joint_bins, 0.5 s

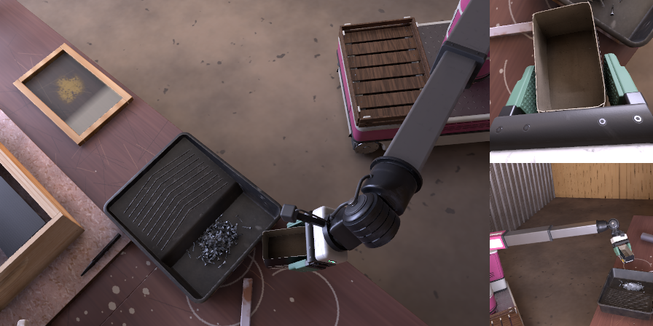R joints -54 98 324 297 -34 -76 -121, 729 930 134, 64 -3 -77, -5 -100 -1, 72. Camera 751 1163 953, 8 -46 -88, -99 4 -11

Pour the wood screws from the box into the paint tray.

120 109 107 107 87 179 141 179
